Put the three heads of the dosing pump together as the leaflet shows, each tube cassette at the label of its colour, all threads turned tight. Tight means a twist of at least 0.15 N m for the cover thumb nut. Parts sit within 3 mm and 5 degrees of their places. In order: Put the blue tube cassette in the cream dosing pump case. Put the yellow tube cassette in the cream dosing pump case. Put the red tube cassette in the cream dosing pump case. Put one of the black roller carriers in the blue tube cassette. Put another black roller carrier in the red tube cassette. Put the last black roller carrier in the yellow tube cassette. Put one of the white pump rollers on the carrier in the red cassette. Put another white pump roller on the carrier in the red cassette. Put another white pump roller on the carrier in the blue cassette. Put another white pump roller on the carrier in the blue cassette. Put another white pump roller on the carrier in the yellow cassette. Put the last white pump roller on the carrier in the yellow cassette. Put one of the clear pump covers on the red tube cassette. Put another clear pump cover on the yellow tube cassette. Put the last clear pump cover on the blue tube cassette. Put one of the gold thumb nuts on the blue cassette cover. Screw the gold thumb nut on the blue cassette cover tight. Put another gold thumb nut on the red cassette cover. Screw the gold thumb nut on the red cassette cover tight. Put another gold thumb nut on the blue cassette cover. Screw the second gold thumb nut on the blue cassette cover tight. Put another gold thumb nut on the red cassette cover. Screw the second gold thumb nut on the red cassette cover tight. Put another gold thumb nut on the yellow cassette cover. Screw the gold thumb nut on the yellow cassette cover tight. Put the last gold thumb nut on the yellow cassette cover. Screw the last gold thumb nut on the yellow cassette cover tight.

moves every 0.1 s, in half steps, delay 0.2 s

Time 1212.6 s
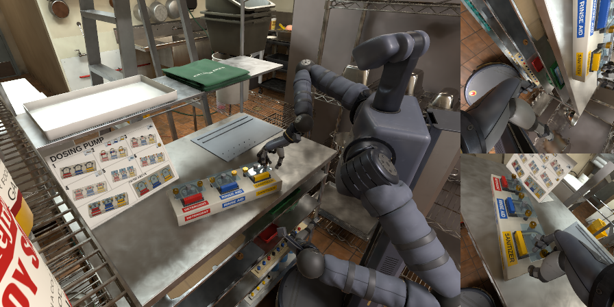C534 R538664475496599486404500527038t515525624i524569625m505588625r488557620l479539559e580587549 L557677402552505585546414477096t515512623i521394624m504394625r487393622l472396602e618650324

Rm499490500r501509500
Rr501512502
Rr499514504
Rr497514504
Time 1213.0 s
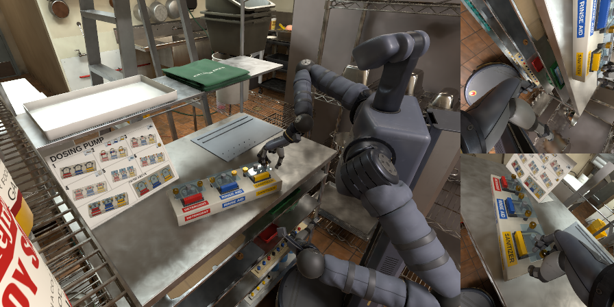C534 R537664475495599487404499527037t515525624i524569625m504586626r489559618l479539559e580587548 L557677402552505585546414477096t515512623i521394624m504394625r487393622l472396602e618650324

Rr496514504
R499504502r495514504
Rr495514504
R498504505500504500500r496514503
